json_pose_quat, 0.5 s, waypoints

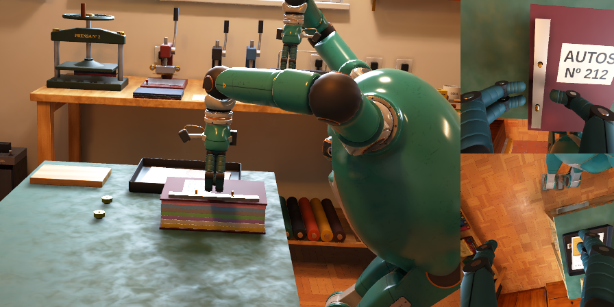R 308 -226 280, 0 0 -100, 0 100 0, 126, tips 0 -75 146, 12 74 147, -12 74 147. L 386 372 97, 2 0 -100, 21 -98 0, 34, tips 0 26 130, 12 -24 131, -12 -24 131. Base. Camera 79 1731 538, 19 -95 -25, -98 -21 5
{"right": {"position": [0.308, -0.226, 0.280], "rotation": [0.001, -0.001, 1.000, 0.001], "gripper": 0.126, "thumb": [0.000, -0.075, 0.146], "index": [0.012, 0.074, 0.147], "middle": [-0.012, 0.074, 0.147]}, "left": {"position": [0.386, 0.372, 0.097], "rotation": [0.001, 0.994, 0.105, 0.008], "gripper": 0.034, "thumb": [0.000, 0.026, 0.130], "index": [0.012, -0.024, 0.131], "middle": [-0.012, -0.024, 0.131]}, "base": [0.000, 0.000, 0.000]}

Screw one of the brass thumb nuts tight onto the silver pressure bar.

{"right": {"position": [0.309, -0.226, 0.280]}, "left": {"position": [0.386, 0.372, 0.123], "rotation": [0.001, 0.995, 0.101, 0.009], "gripper": 0.035, "thumb": [0.000, 0.027, 0.130], "index": [0.012, -0.026, 0.132], "middle": [-0.012, -0.026, 0.132]}}
